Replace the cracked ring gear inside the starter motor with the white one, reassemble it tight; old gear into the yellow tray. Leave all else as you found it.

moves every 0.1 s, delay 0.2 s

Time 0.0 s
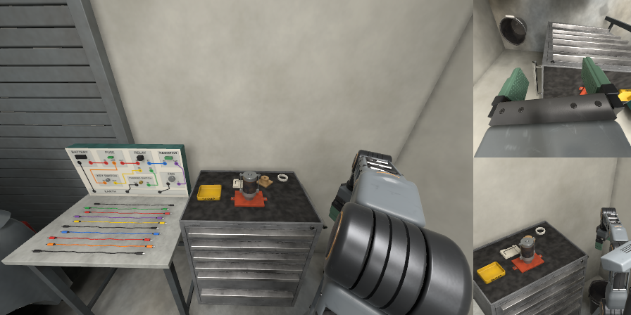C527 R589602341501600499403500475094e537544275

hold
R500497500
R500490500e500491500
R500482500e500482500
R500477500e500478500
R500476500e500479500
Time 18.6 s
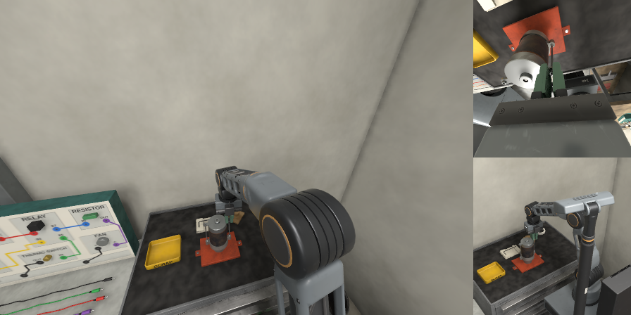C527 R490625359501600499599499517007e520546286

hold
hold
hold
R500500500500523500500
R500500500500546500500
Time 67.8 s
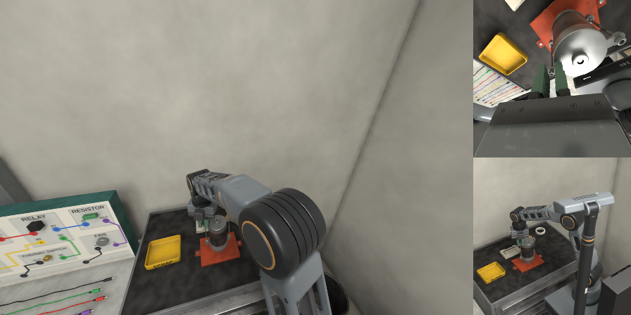C527 R467625353500600500597499475013e513548288

R500500500500556500500
R500500500500556500500
R500500500500557499500
R500500500500556499500
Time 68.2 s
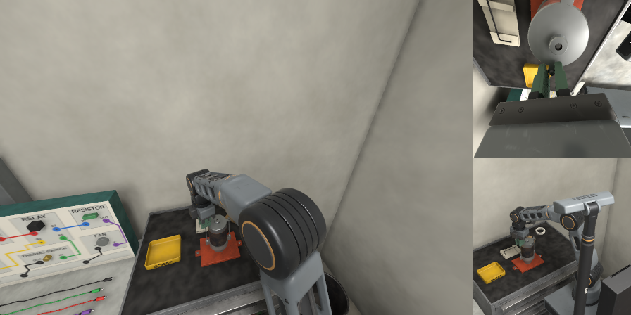C527 R467625353501600500547500412013e513548288

R500500500500556500500
R500500500500556500500
R500500500500555500500
R500500500500556500500
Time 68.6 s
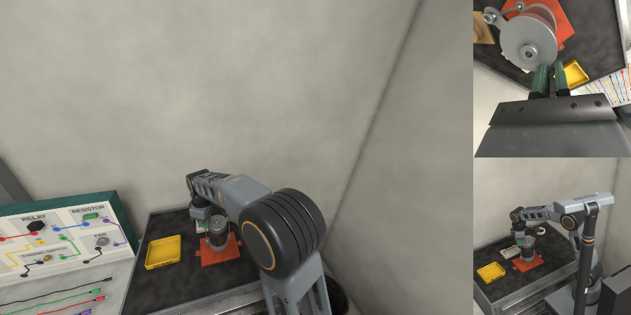C527 R467625353501600500466500406013e513548288

R501500500500556500500
R501500500500556500500
R500500500500556500500
R500500500500557500500
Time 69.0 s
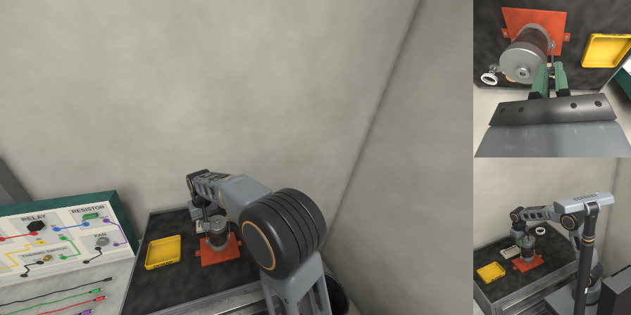C527 R467625353501600500408501461013e513548287

R500500500500556499500
R500500500500556499500
R500500500500557500500
R500500500500557500500
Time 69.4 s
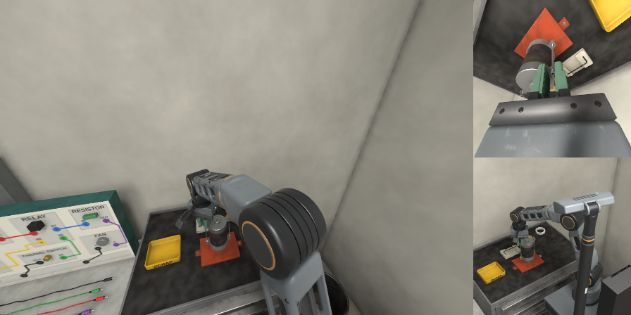C527 R467625353501600500409501542013e513548287

R500500500500556500500
R500500500500556500500
R500500500500556500500
R500499500500557500500
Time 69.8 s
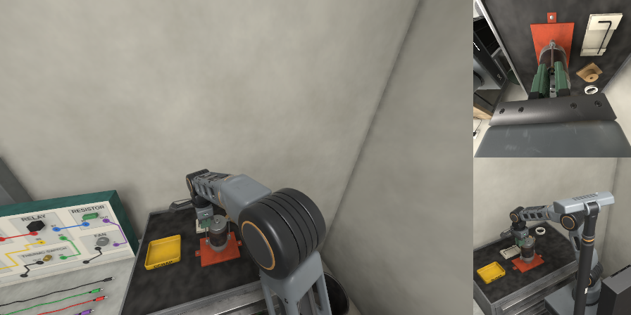C527 R467625353501600500470500595013e513548288

R500500500500557500500
R500500500500552500487
R500500500500534499500
R500500501500515500500
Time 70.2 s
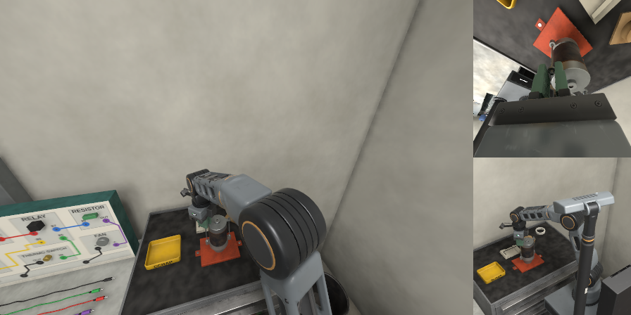C527 R467625353501600500551500586013e513548288

R500500500500503500500
R501500500500494500500
R501500500500474500500
R501499500500455500500
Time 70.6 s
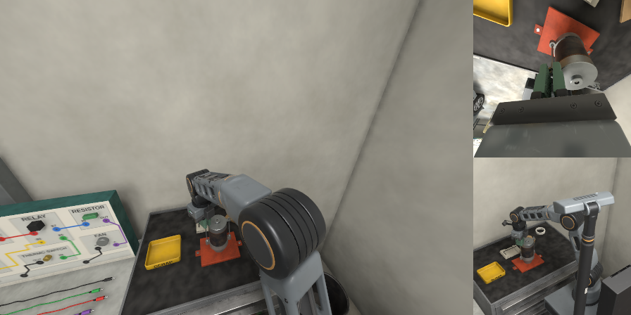C527 R467625353501600500567500574008e513548288

R501499500500446500500
R501500500500444500500
R501499500500444500500
R501499500500444500500
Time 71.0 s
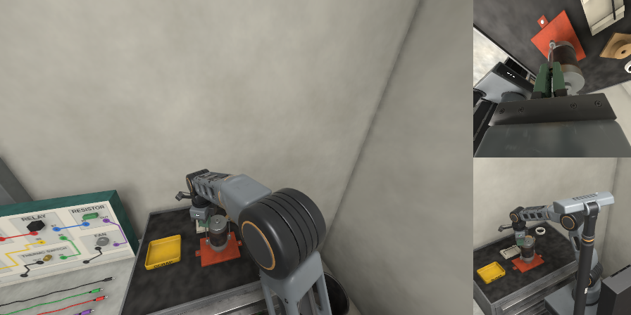C527 R467625353501600500509500600007e513548288

R501499500500444500500
R501500500500444501500
R501499500500444501500
R501499500500444500500
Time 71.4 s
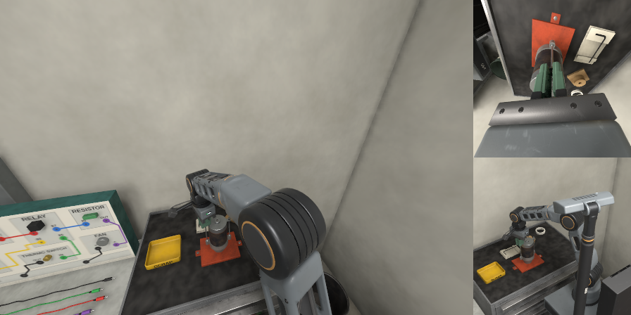C527 R467625353501600500433501574007e513548288

R501499500500444500500
R501500500500445500500
R501500500500444500500
R501499500500443500500
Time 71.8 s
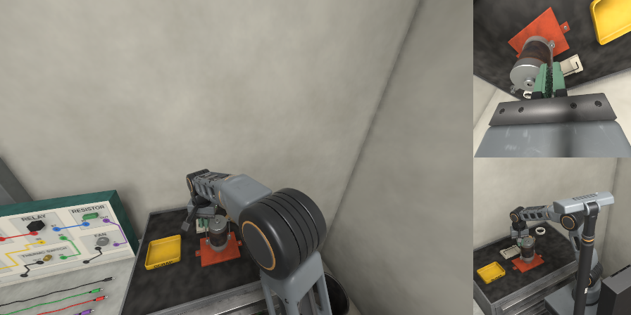C527 R467625353500600500400500500007e513548287

R501500500500444500500
R501500500500444500500
R501500500500444500500
R501499500500444500500
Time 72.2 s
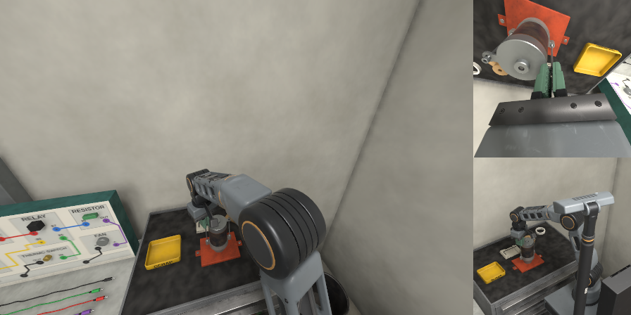C527 R467625353501600500433500426007e513548288

R501500500500444500500
R501500500500445500500
R501500500500444500500
R501500500500444501500
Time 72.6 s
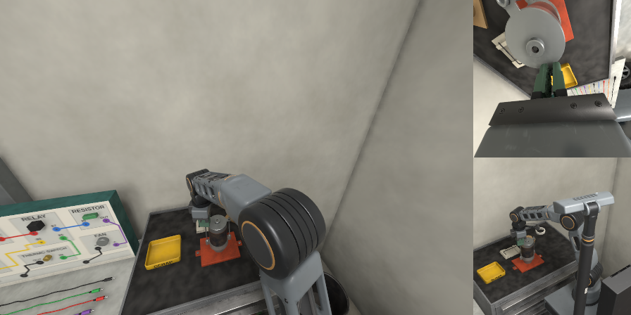C527 R467625353501600500509500400007e513548288

R501500500500444501500
R501500500500444500500
R501500500500444500500
R501500500500444500500
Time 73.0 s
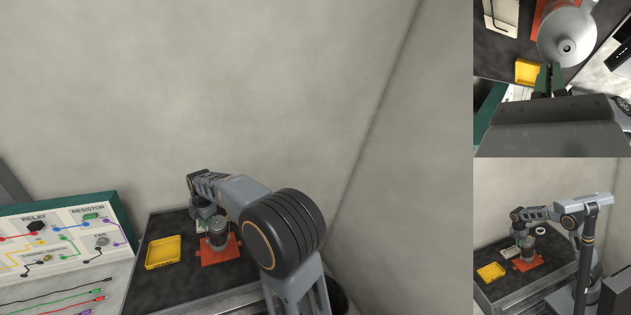C527 R467625353500600500579499439007e513548288

R501500500500444500500
R501500500500447500510
R501500500500466500506
R501500500500485500500
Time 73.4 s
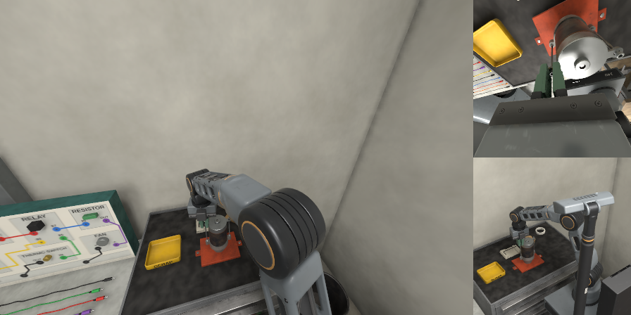C527 R467625353501600500599499517007e513548288

hold
hold
hold
hold
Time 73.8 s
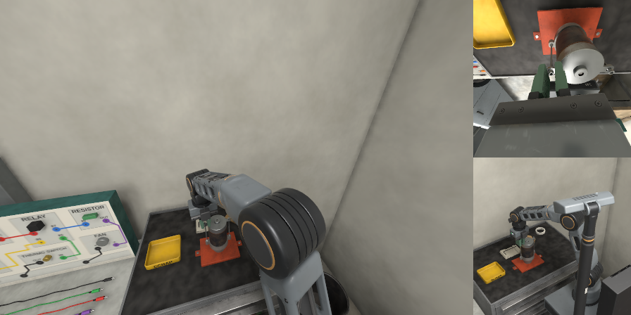C527 R467625353501600500592499538013e513548288

hold
R500500500500523500500
R500500500500546500500
R500500500500555500500
R500499500500557500500
R500499500500557500500
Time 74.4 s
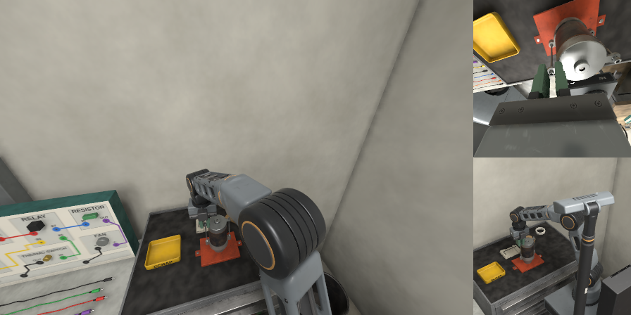C527 R467625353501600500600499507013e513548288

R500500500500556499500
R500500500500556499500
R500500500500556500500
R500500500500556500500
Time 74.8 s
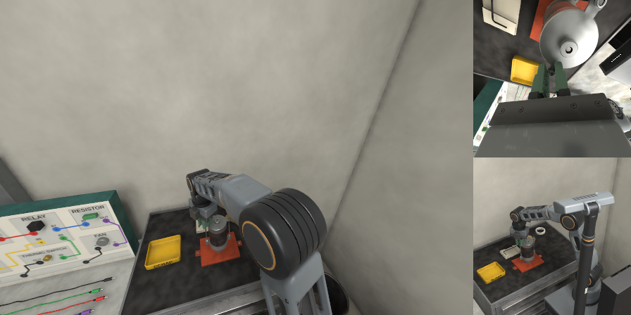C527 R467625353501600500572499430013e513548288

R500500500500556500500
R500500500500556499500
R500500500500557499500
R500500500500557500500
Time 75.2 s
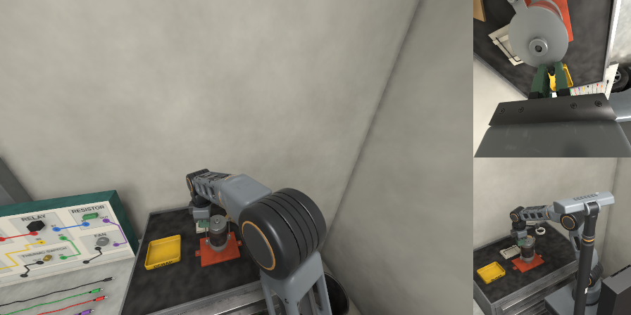C527 R467625353501600500497500400013e513548287

R500500500500556500500
R501500500500556500500
R500500500500557500500
R500500500500557500500
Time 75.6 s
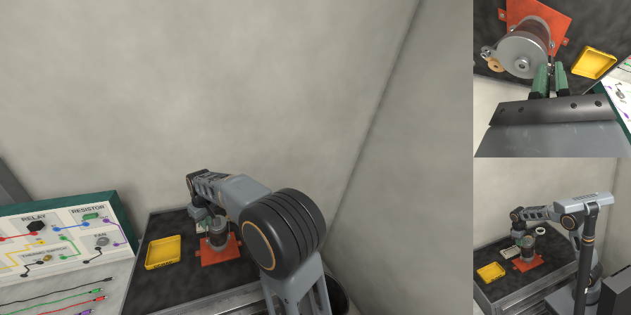C527 R467625353501600500424501435013e513548287

R500500500500556500500
R500500500500555500500
R500500500500556500500
R500500500500556500500
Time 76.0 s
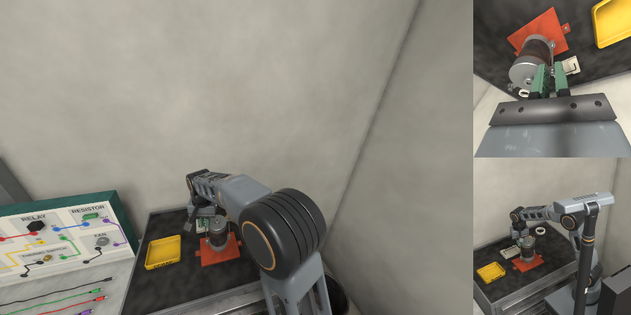C527 R467625353501600500401501513013e513548287

R500500500500556500500
R500500500500556499500
R500500500500556499500
R500500500500556500500
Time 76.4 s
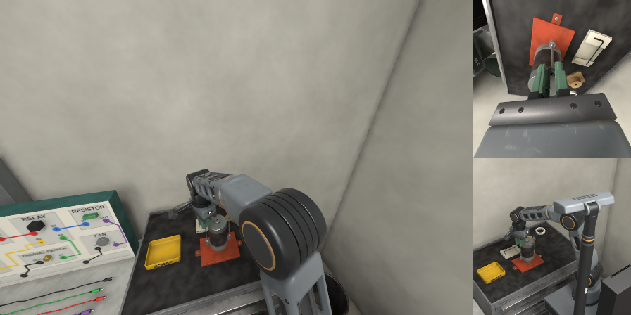C527 R467625353501600500443500582013e513548287

R500500500500557500500
R501499500500556500500
R500500500500552500487
R500500500500535500500
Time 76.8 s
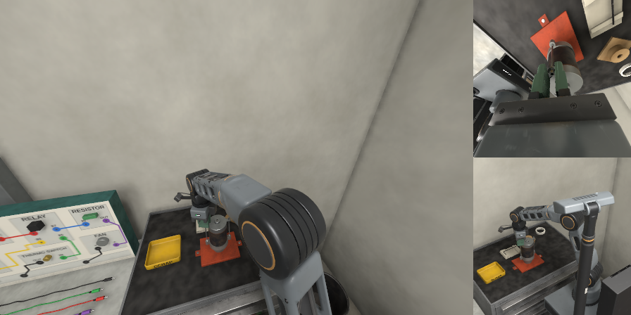C527 R467625353501600500523500597013e512548288

R500500500500514500500
R500500500500502500500
R500500501500494500500
R500500501500475500500
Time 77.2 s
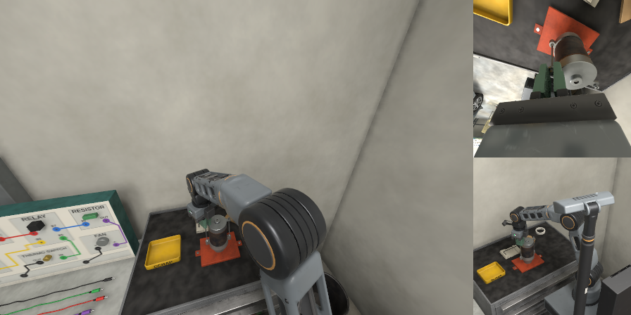C527 R467625353501600500568500573008e513548288

R500500501500456500500
R500500500500446500500
R500500500500444501500
R500500500500444501500
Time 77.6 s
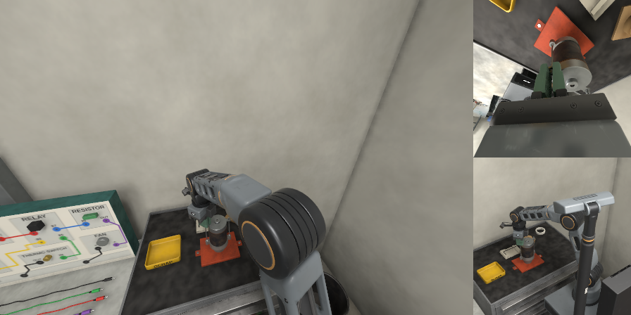C527 R467625354501600500539500592007e512548288

R500500500500444500500
R500500500500444500500
R500500500500445500500
R500500500500444500500
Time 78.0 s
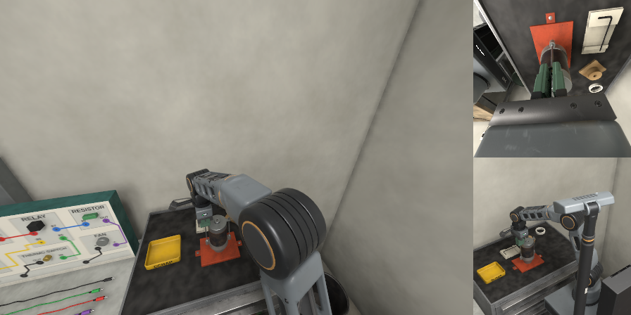C527 R467625353501600500458500591007e513548288

R501500500500444500500
R501500500500445501500
R501500500499445500500
R501500500500444500500
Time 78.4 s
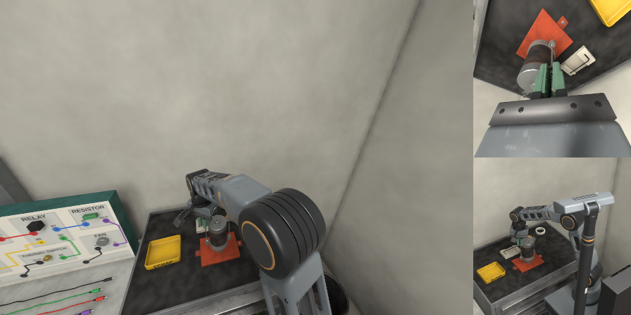C527 R467625354501600500405501530007e513548288

R501500500500444500500
R501500500500444500500
R501500500500444500500
R502500500500444500500
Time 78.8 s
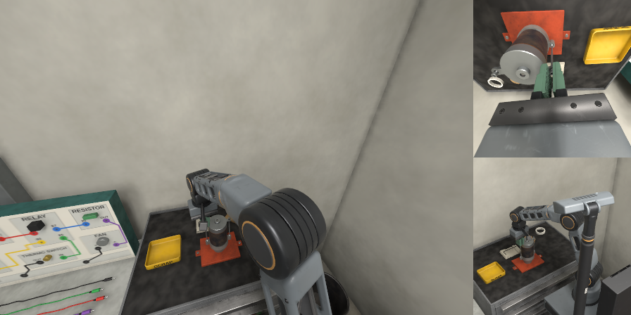C527 R467625354501600500413500451007e513548288

R502500500500444500500
R502500500500444500500
R502500500500444500500
R502500500500445500500
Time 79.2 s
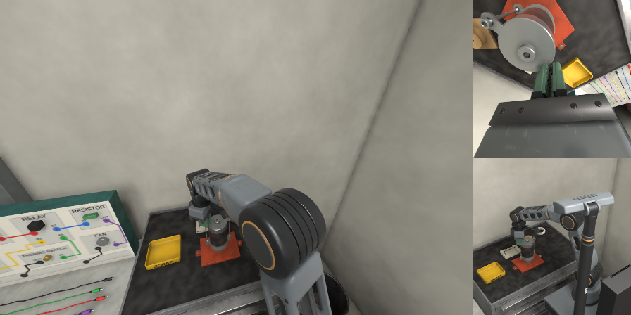C527 R467625354501600500478500403007e513548288

R502500500500445500500
R502500501500444500500
R502500501500443500500
R502500501500444500500
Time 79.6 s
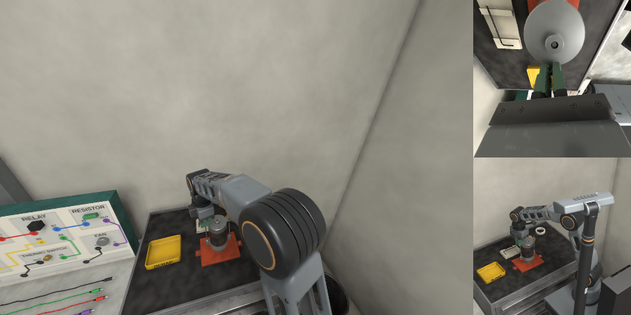C527 R467625353501600500556499417007e513548288

R501500501500444500500
R501500501500444500500
R501500501500448501510
R501500501500465501506
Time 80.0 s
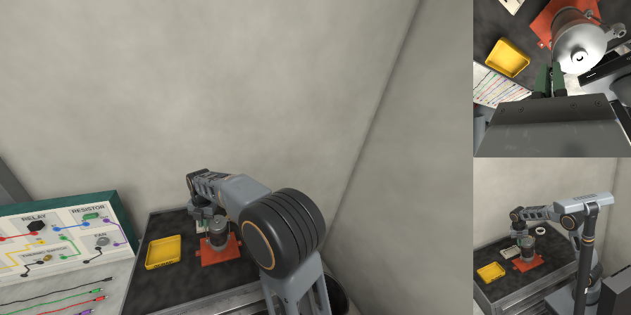C527 R467625353501600499599499487007e513548288

R501500501501485500500
hold
hold
hold
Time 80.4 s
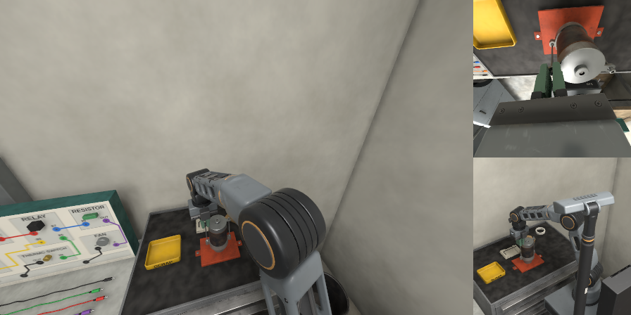C527 R467625354501600500593499538011e513548288

hold
hold
hold
R500500500500523500500
R500500500500546500500
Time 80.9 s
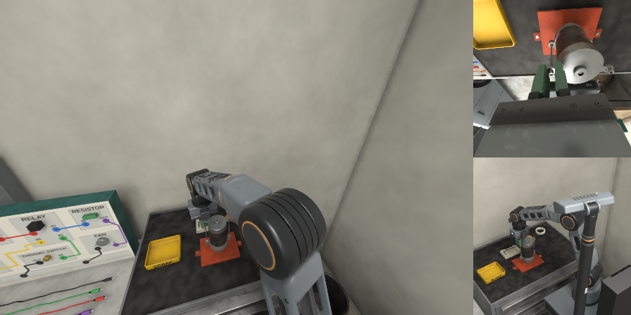C527 R467625354501600500593499538013e513548288

R500500500500556500500
R500500500500555500500
R500500500500556500500
R500500500500556500500
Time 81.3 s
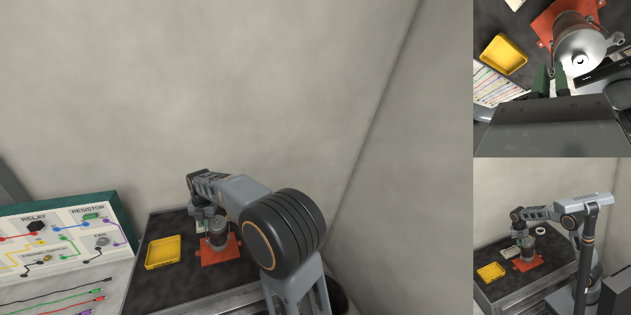C527 R467625354501600500597499475013e513548288

R500500500500557500500
R500500500499557499500
R500500500499556499500
R500500500500555500500
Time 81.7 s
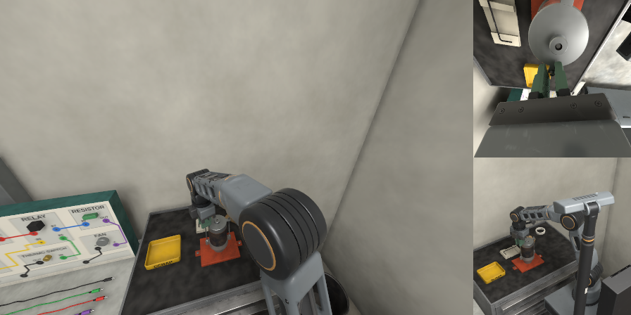C527 R467625354501600500546500411013e513548287

R500499500500556500500
R500499500500556500500
R500500500500557499500
R500500500500556499500
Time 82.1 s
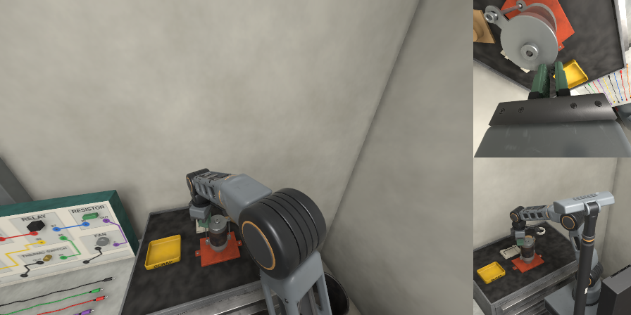C527 R467624354501600500466500406013e513548288

R500500500500556500500
R500500500500556500500
R501500500500556500500
R500500500500556500500
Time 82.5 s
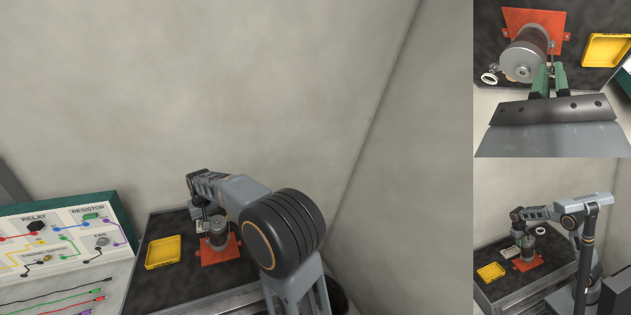C527 R467625354501600500408501462013e513548288

R500500500500557500500
R500500500500556499500
R500500500500555499500
R500500500500556500500
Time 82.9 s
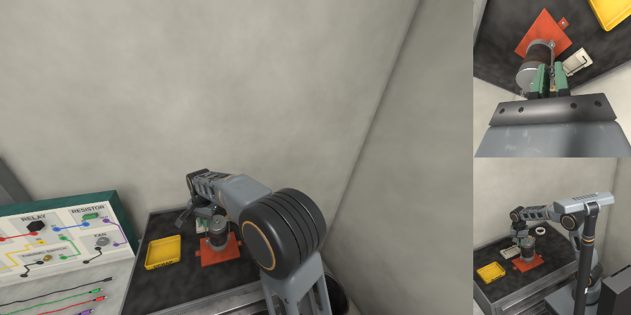C527 R467625354501600500410501543013e513548288

R500500500500556500500
R501500500500556500500
R500500500500556500500
R500500500500556500500
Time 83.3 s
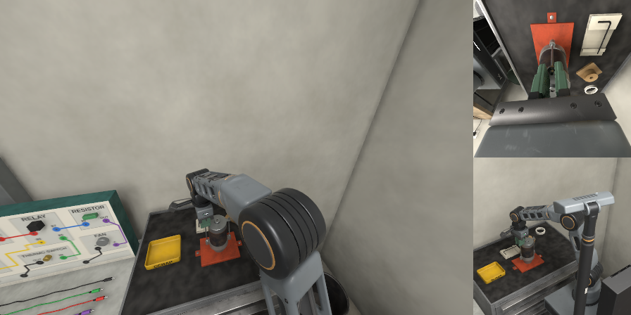C527 R467625354501600500471501596013e513548288

R500500500500557500500
R500500500500553499487
R500500500500535499500
R500500500500514500500
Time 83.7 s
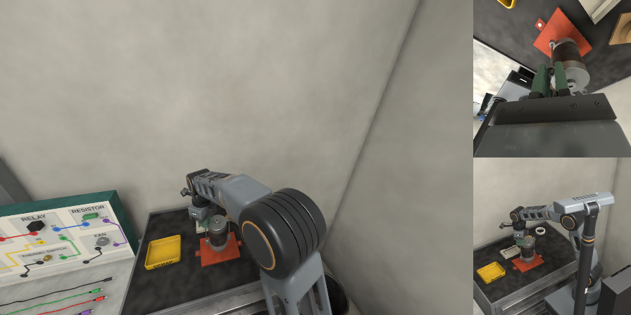C527 R467625354500600500551500586013e513548288

hold
R500500500500495500500
R500500500500475500500
R500500500500455500500
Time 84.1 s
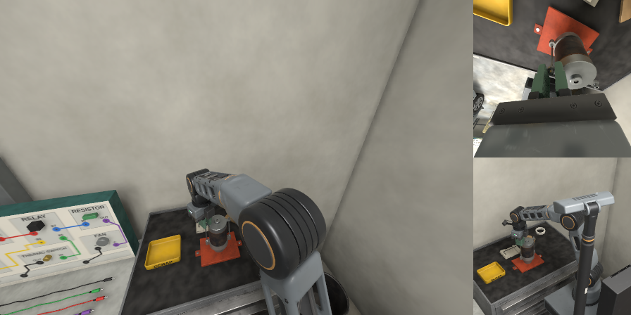C527 R467625354501600500567500574013e513548288

R500500500500445500500
R501500500500444501500
R501500500500444501500
R501500500500444500500
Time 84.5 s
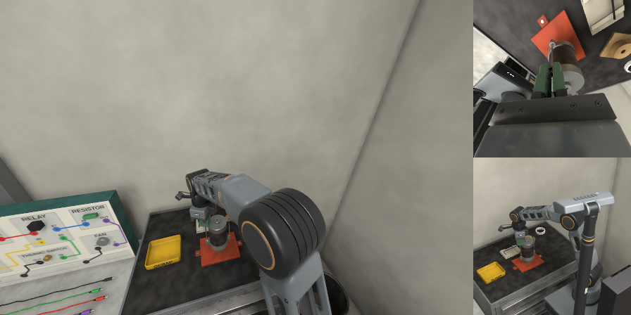C527 R467625353501600500508500600007e513548288

R501500500500444500500
R501500500500443500500
R501500500500444500500
R501500500500444500500
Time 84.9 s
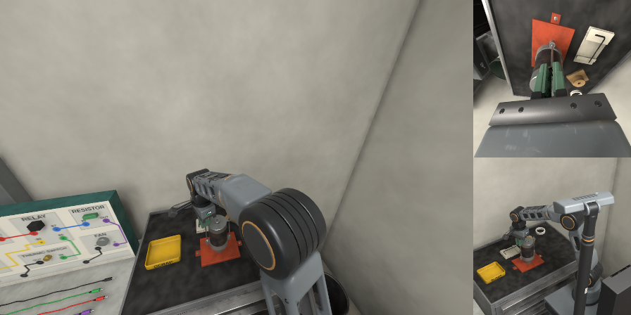C527 R467625353501600500432501573007e513548287

R501500500500444500500
R501500500500443500500
R501500500500444500500
R501500500500445500500
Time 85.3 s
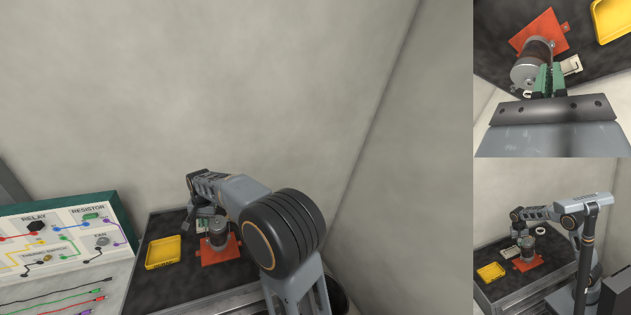C527 R467625354501600500400501499007e513548288

R501500500500444500500
R501500500500443500500
R501500500500444501500
R501500500500444501500
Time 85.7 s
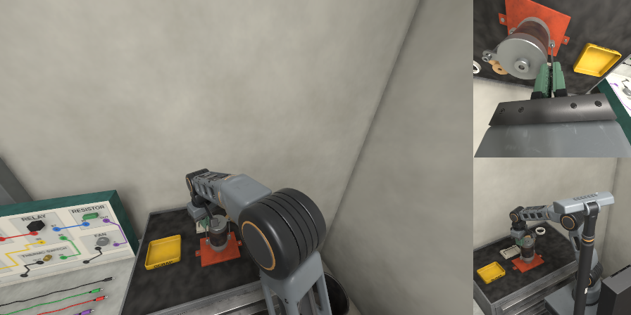C527 R467625354501600500433501425007e513548288

R501500500500444500500
R501500500500444500500
R501500500500443500500
R501500500500443500500
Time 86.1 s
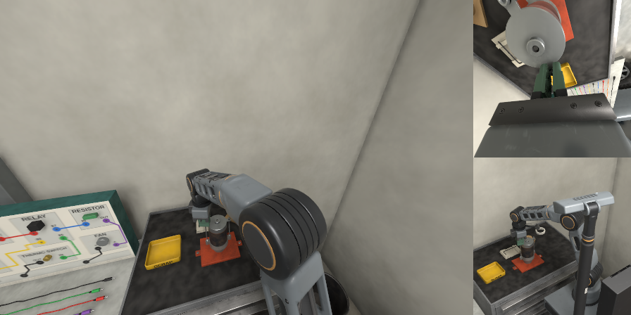C527 R467625353500600500510500400007e513548287

R501500500500444500500
R501500500500444500500
R501500500500444500500
R501500500500444500500
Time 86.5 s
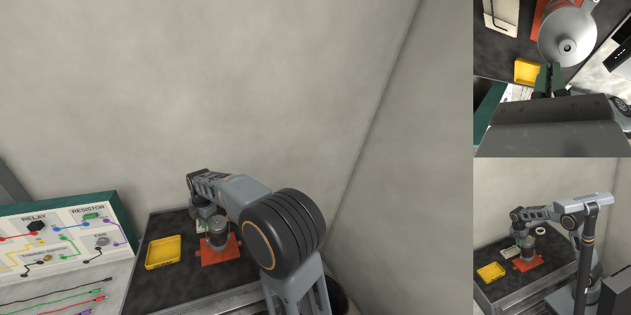C527 R467625353501600499581499441007e513548288

R501500500500443501500
R500500500500447501500
R501500500500467500500
hold
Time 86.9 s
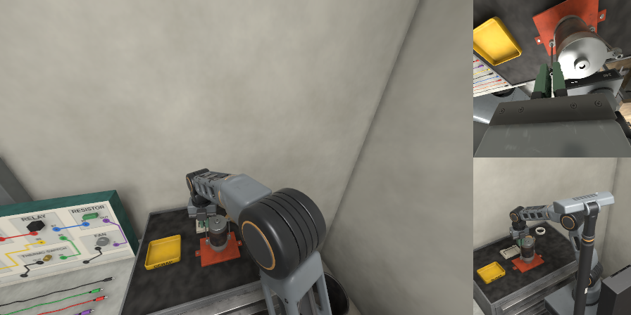C527 R467625353501600499598500519007e513548288

R500500500500498500500
hold
hold
R501498500
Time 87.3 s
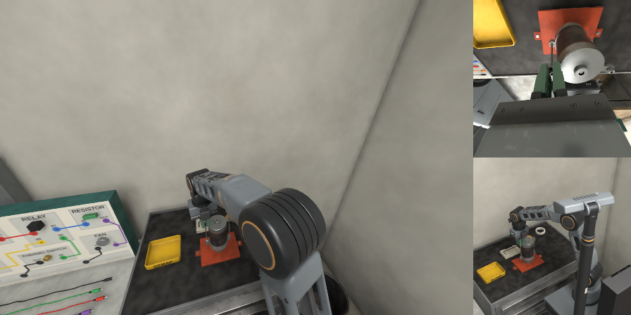C527 R467625353501600500592499539007e513548288

hold
R500498500
hold
hold
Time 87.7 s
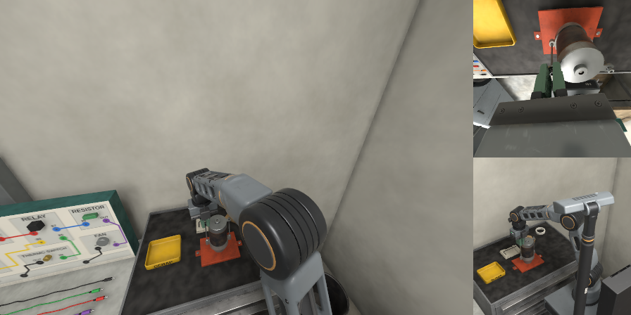C527 R467624353501600500592499538007e513548287

hold
R500501501
R501502500500500500510
R500501500500500500506
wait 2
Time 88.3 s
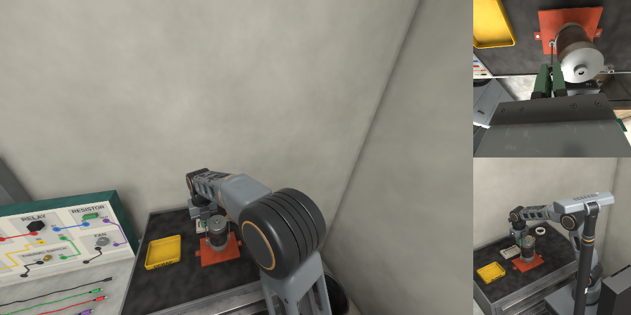C527 R467624353501600499592499538007e513548288

hold
hold
hold
hold
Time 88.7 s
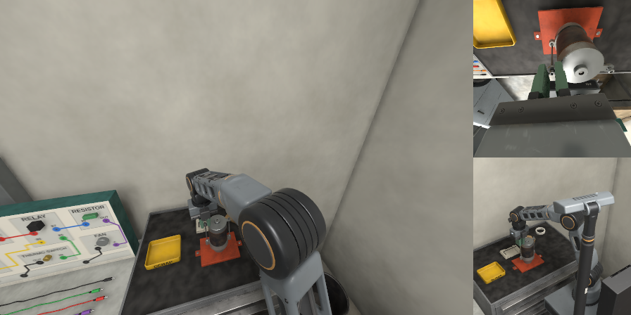C527 R467624353501600500592499538013e513548288

R501495500500500500540
R501491500500502500540
R501489500500508500540
R501491500500515500540
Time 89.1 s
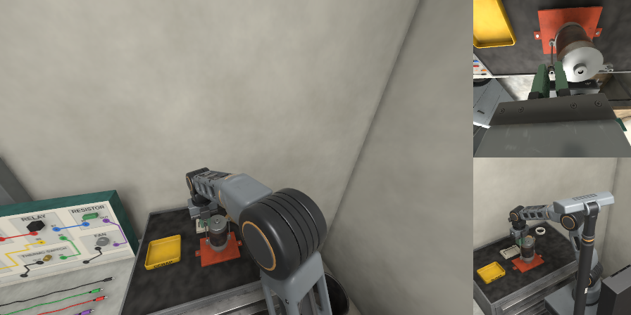C527 R467623353501600499592499538013e513548287

R503492501500523500540
R505493502500529500540
R507494502500531500540
R508496502500532500540
